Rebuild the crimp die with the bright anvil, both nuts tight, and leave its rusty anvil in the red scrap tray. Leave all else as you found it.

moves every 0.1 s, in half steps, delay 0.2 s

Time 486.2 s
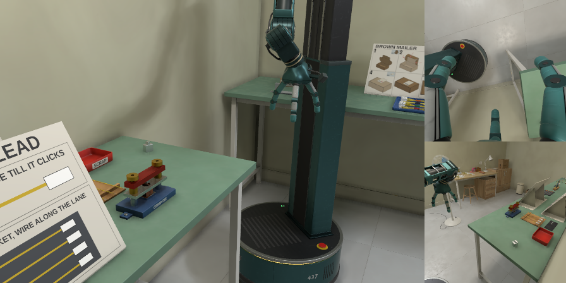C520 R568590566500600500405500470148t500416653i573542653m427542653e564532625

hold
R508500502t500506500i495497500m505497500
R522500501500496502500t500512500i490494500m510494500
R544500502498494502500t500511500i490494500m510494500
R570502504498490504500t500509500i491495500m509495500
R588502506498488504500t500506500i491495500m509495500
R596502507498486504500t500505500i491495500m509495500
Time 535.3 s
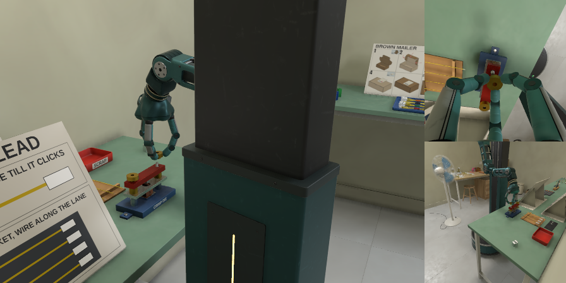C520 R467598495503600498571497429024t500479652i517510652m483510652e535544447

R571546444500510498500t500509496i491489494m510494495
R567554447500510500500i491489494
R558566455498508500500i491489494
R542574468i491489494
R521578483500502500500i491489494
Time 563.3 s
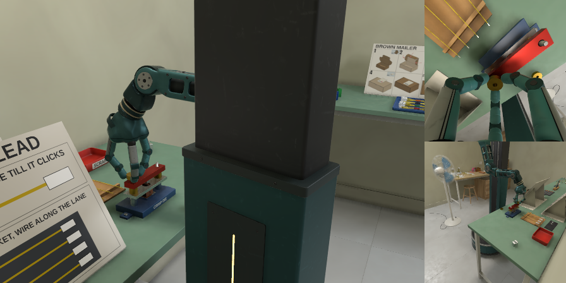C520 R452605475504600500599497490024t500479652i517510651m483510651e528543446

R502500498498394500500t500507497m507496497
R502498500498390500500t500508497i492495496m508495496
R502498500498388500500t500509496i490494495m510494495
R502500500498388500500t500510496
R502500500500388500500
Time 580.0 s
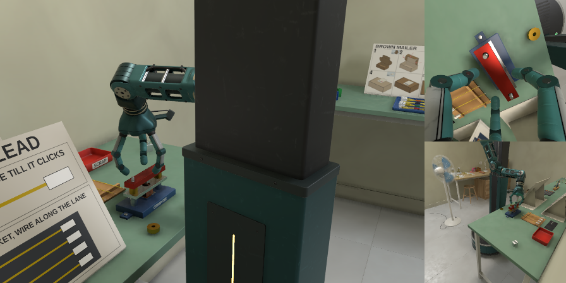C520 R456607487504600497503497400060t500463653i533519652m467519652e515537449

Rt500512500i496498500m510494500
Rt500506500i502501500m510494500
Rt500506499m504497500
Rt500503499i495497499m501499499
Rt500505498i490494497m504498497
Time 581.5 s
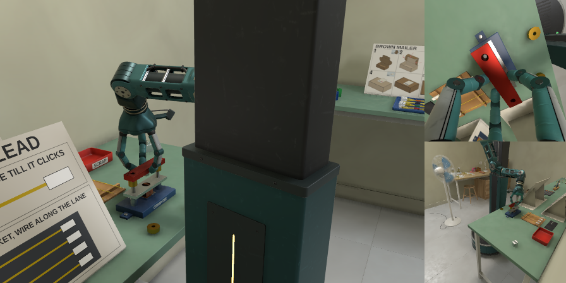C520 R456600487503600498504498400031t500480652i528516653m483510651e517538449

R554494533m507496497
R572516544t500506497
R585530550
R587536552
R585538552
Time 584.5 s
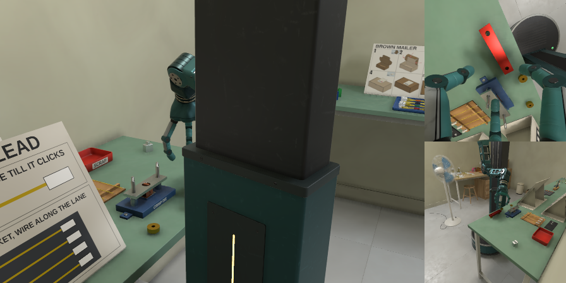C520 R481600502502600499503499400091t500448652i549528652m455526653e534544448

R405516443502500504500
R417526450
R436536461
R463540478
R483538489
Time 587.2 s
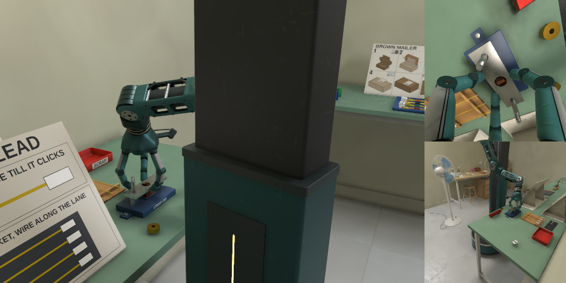C520 R456617487500600500503500400048t500470651i532519653m474515651e515537449

R498438500
R502416500m505497498
R510420505
R525442515
R550472530
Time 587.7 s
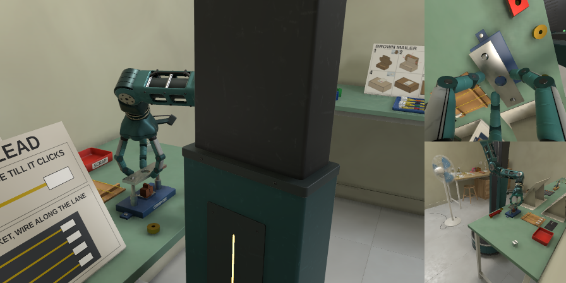C520 R456603488499600500503500400047t500470651i533519653m475514651e519539448

R572494544
R587510552
R589516554
R589520554500500500500
R587524552
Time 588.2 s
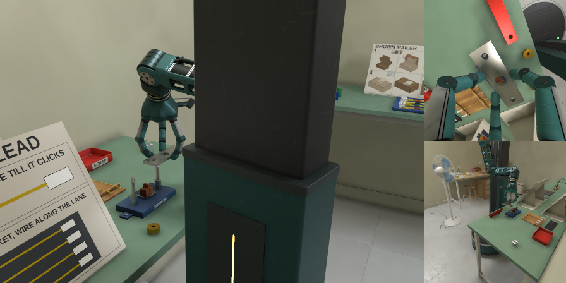C520 R473599498500600500503500400047t500470651i533519653m475514651e533543448

R574534542
R558546533
R535562520
R514566509
R502554502
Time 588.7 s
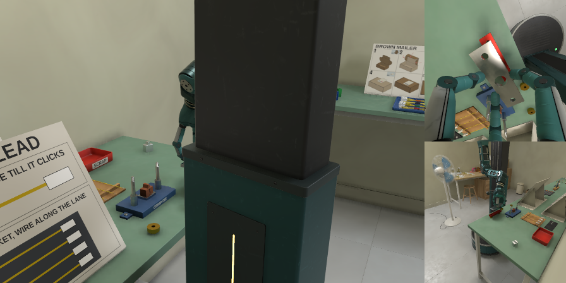C520 R492610509499600499503499400047t500470651i533519653m475514651e541545447

R498534500
R498514500
hold
R502500498
hold
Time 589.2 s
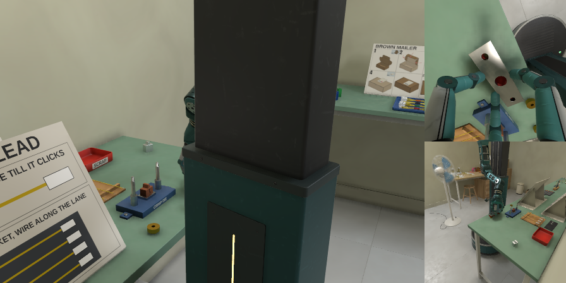C520 R493620510500600500503500400047t500471651i533519653m475514651e539545448

Rt500502499i489493496
Rt500498500i493496497m500500499
Rt500491501i500500499m492504501
R500498500t500486502i505503500m487507502
R500498500t500487502i506503501m487508502
Rt500492501i506503501
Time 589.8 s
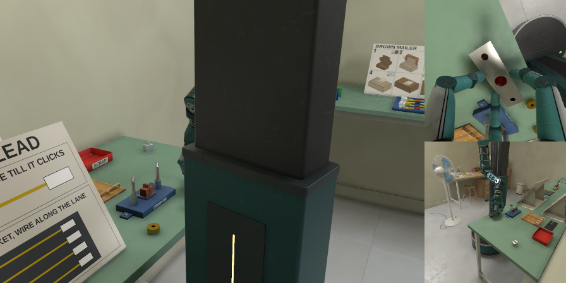C520 R493620510500600500503500400054t500466651i533519652m472516651e540545448

R500498500t500497500i503502500m496502500
R500484500i501500500
R500468498
R498452498
R490444493
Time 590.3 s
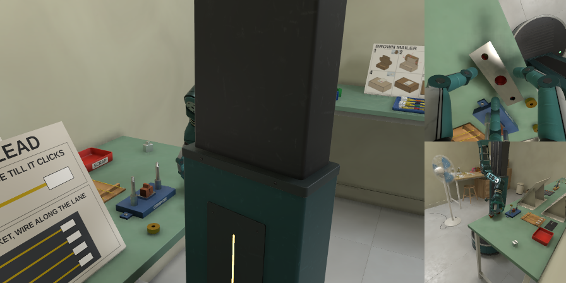C520 R493618510500600500503500400073t500455653i539522653m461522653e540545447

R469452476
R446464459
R427470448
R417472442
R415474438
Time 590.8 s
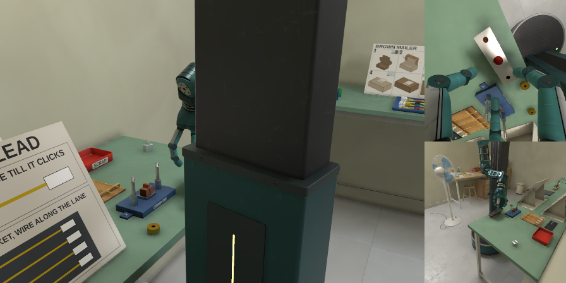C520 R485606503500600500503500400073t500455653i539522653m461522653e537545446

R417474438
R431482447
R446498459
R465528474
R479552485
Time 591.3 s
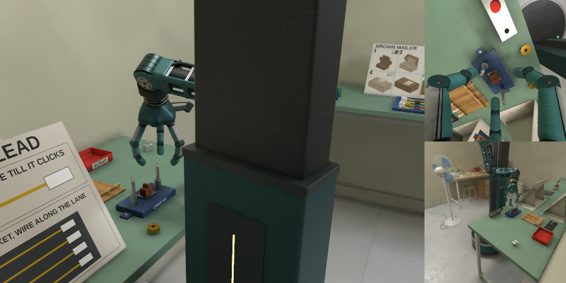C520 R464600488500600500503500400073t500455653i539522653m461522653e525542446

R492554492
R498542498
R500522500
hold
hold
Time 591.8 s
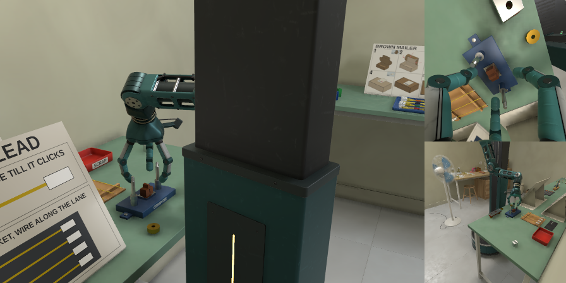C520 R460611485500600500503500400073t500455653i539522653m461522653e522540447

hold
R500518500500498500500t500503500i497498500m503499500
R500536500t500508500i492496500m507496500
R502542500t500512500i489494500m511494500
R502536500t500512500i489494500m511494500
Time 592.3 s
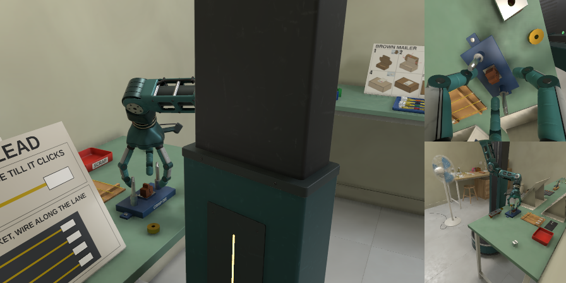C520 R460615485500600500504500400068t500458653i536521653m463521653e521540447

R500520500t500512500i489493500m511494500
Rt500512500i489493500m511494500
R500500500t500512500i488493500m511494500
Rt500510500i489494500m511494500
Rt500503498i497498498m504498498
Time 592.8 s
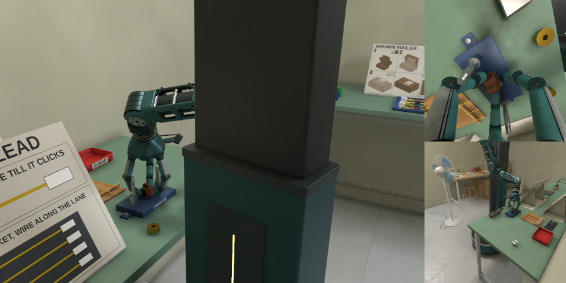C520 R460620485500600500504500400032t500475653i520511653m478513653e519539447

Rt500507495i494496494m511494493
Rt500513492i490494491m517490489
Rt500511495i492495495m514492493
Rt500507498i501500501m508495497
R502496500t500508497i502501501m510494495
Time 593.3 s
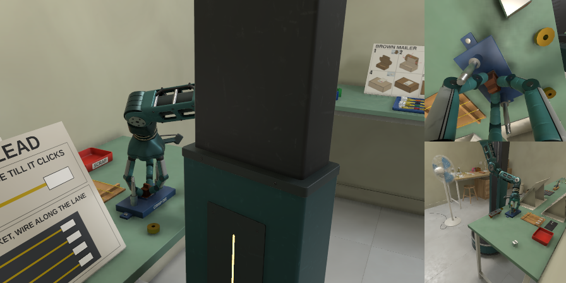C520 R460620485500600500504500400022t500476652i509505647m479512652e519539447

R502482500t500509497i501500500m511493495
R500466500i498499499
R498440500t500507497i501500500m508495496
R502422500t500505498i503501501m506496497
R518428501500504500500t500507497i501501501m508495496
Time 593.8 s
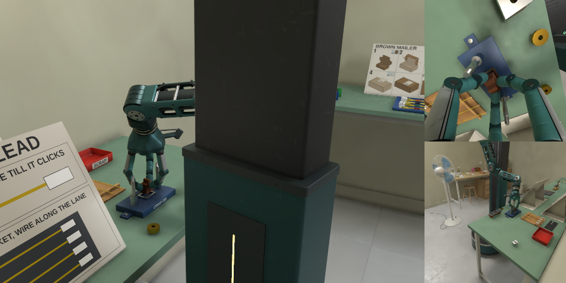C520 R460613485500600500504500400023t500476652i510506648m479512652e522540447

R536450502500510500500t500508497i499499500m510494496
R566476505500520500500t500510496i496498498m512493494
R590494505500526498500t500511495i495497497m513492493
R604504507500530498500t500512495i495497497m515491493
R608506506500530500500i495497497m515490492
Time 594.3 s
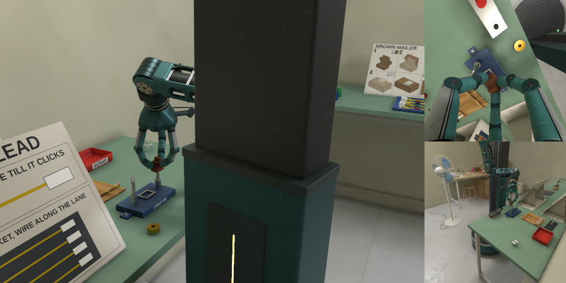C520 R473602486499600500491500400023t500476652i510506648m479512652e533544444

R608508506500530500500t500512495
R608508506500530498500i496498498m515490492
R606506507500532498500
R606506507500532500500
R609506508500530500500
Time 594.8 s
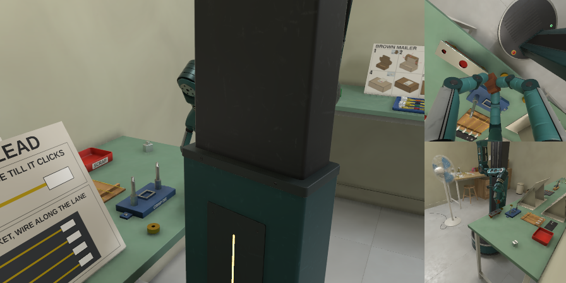C520 R502604488499600500463500407022t500477652i509505647m479512652e552546436

R608506506500530498500
R608506506500530498500
R608508506502530498500
R606508507502530498500m515490493
R606506507500530498500m515490493
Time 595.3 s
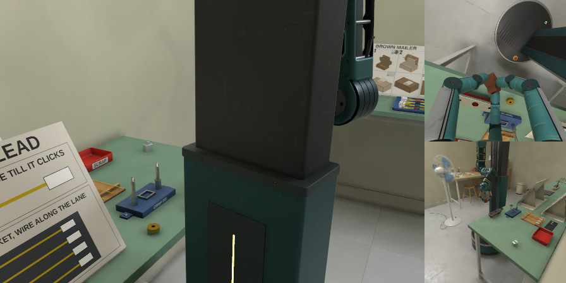C520 R532605489499600500438499422022t500476652i509505647m479512652e562545423

R609506508500530498500m515490493
R607506509502530498500m515490492
R608506506502532498500m515490492
R609506508500532498500m515490492
R609506510500530496500m515490493
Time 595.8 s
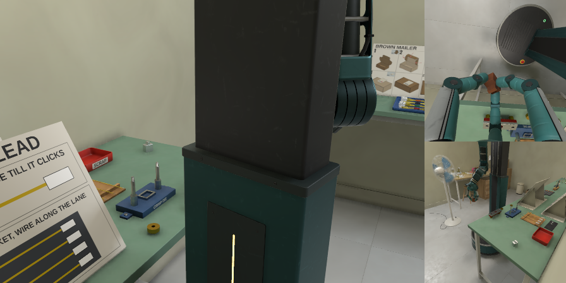C520 R561607491498600500418499443022t500476652i509505647m479512652e553544415

R609508510500530496500m515489493
R611506510502530498500m515489493
R611506508502530498500m515489492
R611506508500530498500m515489492
R611506510500530498500m514489492
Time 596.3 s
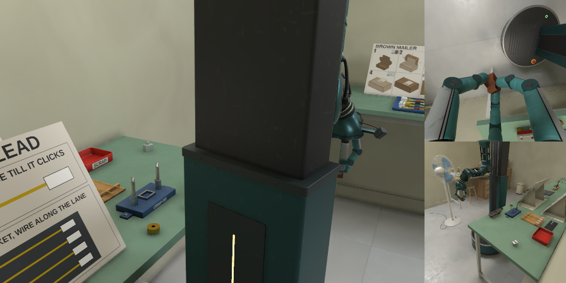C520 R590609492498600501405499468022t500476652i509505647m479512652e547546426

R609504510500530496500m514489492
R609504510498530496500m514489492
R611504510498530498500m514489492
R611504510500530498500m514489492
R607504509500530498500m514489492
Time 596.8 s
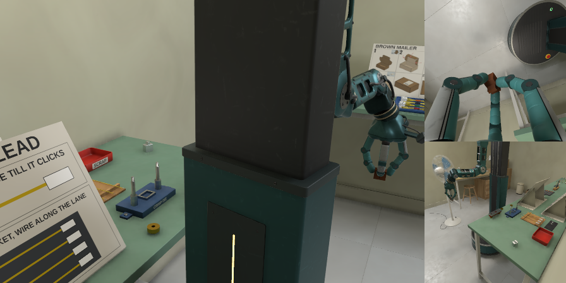C520 R619611494499600500400499496022t500476652i509505647m479512652e559546444

R597504509500528498500m514489492
R572502506500520498500m514489492
R546500506500512498500m514489492
R522498503500506498500m514489492
Rm514489492
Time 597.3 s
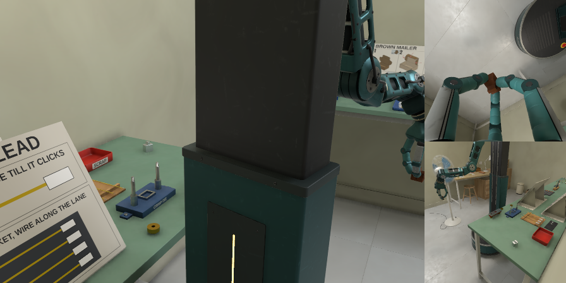C520 R642613496499600500402499518022t500476652i509505647m479512652e575540457

Rm514488492
Ri497497498m514488492
Ri497497498m514488492 B500500501
R500500500i497497498m514488492 B500500505
Ri497497498m514488492 B500500513
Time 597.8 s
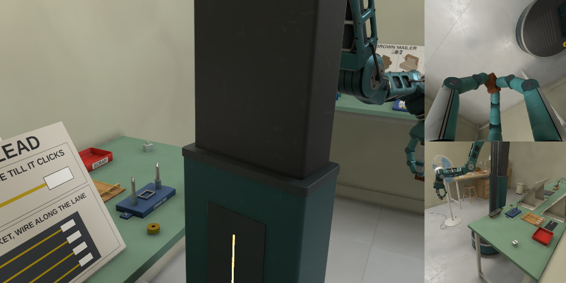C520 R642612496500600500402500519022t500476652i509505647m479512652e576540457

Ri497497498m514488492 B500500522
Ri497497498m514488492 B500500531
R498498502i497497498m514488492 B500500540
Ri497497498m513488492 B500500548
Ri497497498m513488492 B500500555
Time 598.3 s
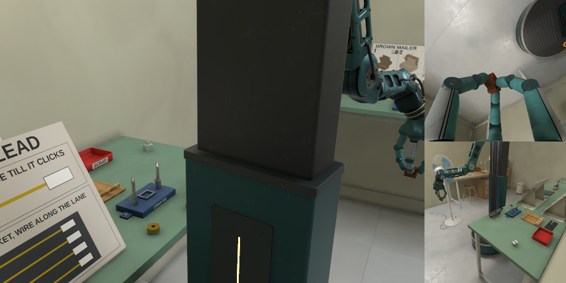C520 R635613505500600500400500509022t500476652i509505647m479512652e573540460

R498500500i497497498m513488492 B500500561
R498500500i497497498m513488493 B500500567
Ri497497498m513488493 B500500572
Ri497497498m513487493 B500500576
Ri497497498m513487492 B500500579
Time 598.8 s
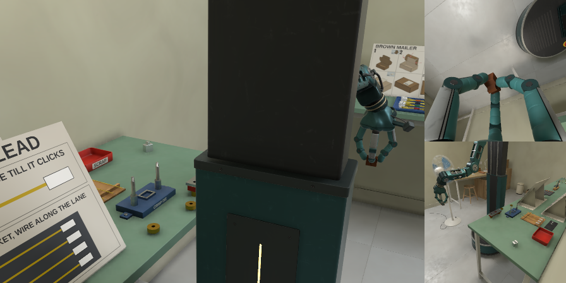C520 R612613525500600500401500486022t500476652i509505647m479512652e562540467

Ri497497498m513487492 B500500582
R500498500i497497498m513487492 B500500583
Ri497497498m513487492 B500500583
Ri497497498m513487492 B500500582
Ri497497498m513487492 B500500580
